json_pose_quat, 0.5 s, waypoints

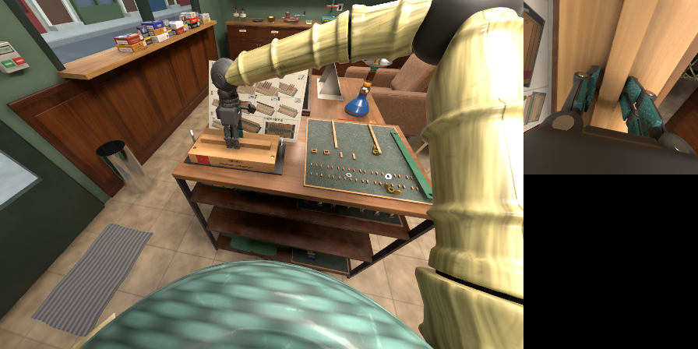R 667 187 76, 0 0 -100, -100 4 0, 46. Camera 129 10 493, 66 9 -74, 13 -99 0
{"arm": {"position": [0.667, 0.187, 0.076], "rotation": [0.001, -0.692, 0.721, -0.001], "gripper": 0.046}}

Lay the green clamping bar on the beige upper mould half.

{"arm": {"position": [0.669, 0.153, 0.128], "rotation": [0.001, -0.692, 0.722, -0.002]}}
